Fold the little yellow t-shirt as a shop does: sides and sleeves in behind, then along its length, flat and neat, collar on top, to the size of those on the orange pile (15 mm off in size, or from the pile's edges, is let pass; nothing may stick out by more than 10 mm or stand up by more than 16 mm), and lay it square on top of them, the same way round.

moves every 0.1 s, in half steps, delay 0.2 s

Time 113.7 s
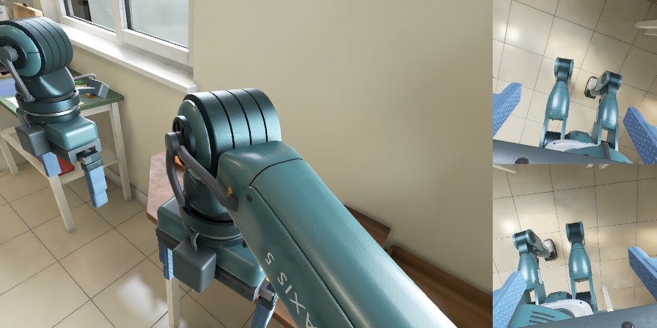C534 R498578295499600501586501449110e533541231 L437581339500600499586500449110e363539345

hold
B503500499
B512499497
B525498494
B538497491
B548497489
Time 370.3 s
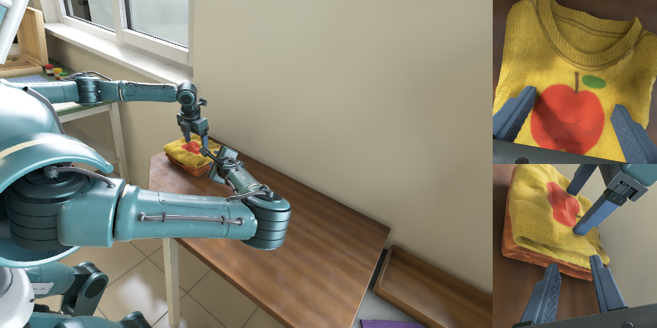C534 R488633452469538587532418547032e516585336 L466639477513598517580500440081e386586457

L500512500
L500512500
L500512500
L500512500
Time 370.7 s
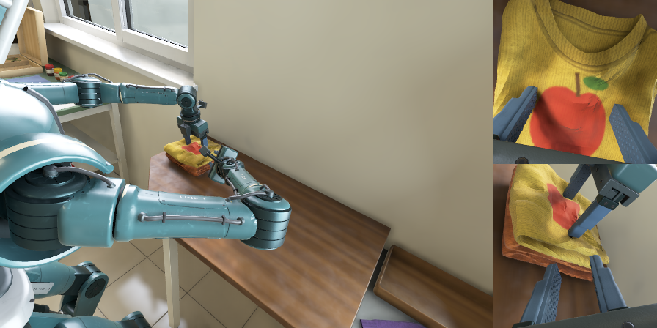C534 R488633452469538587532418547032e516585336 L466642477513598517580500440078e386588457

L500510500
hold
hold
L499504501500502500508
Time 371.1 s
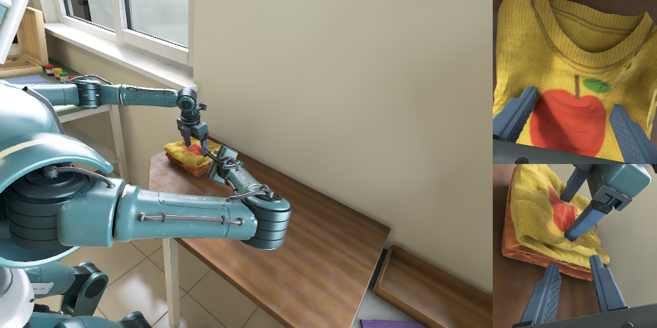C534 R488633452469538587532418547032e516585336 L466643477513598517580500440078e386588457

L499502501499502501515
L499502501
hold
hold
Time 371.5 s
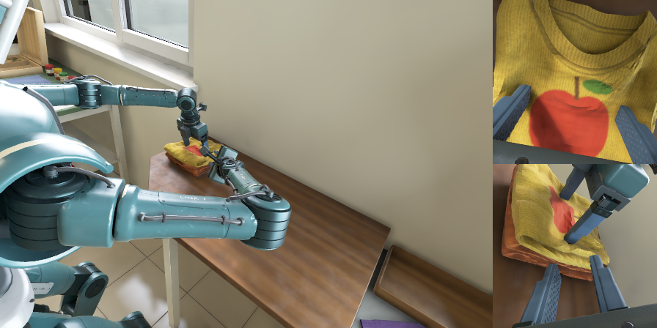C534 R488633452469538587532418547032e516585336 L466644477512598516580500440093e386588456

L500502500500500500507
hold
L500498500
L500488500
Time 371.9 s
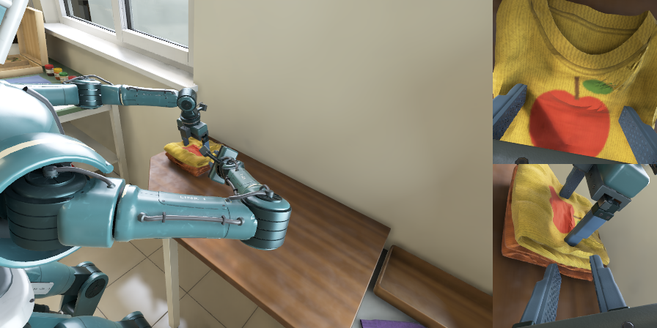C534 R488633452469538587532418547032e516585336 L466644477512598516580500440100e386588456

L500474500e500478506
L500466500e500476506
L499464499
L496466493
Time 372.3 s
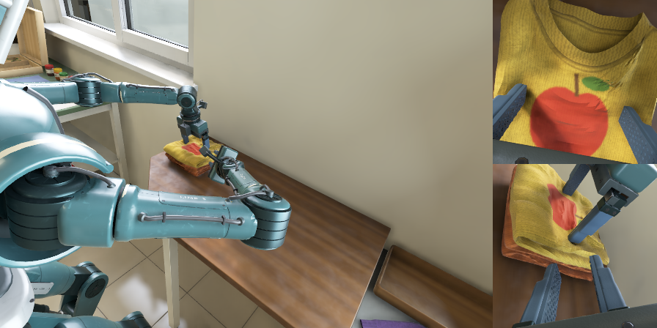C534 R488633452469538587532418547032e516585336 L466639477512598516580500440100e386585457

L491466487500500500496
L484470479
L478476472500500500496
L476486467
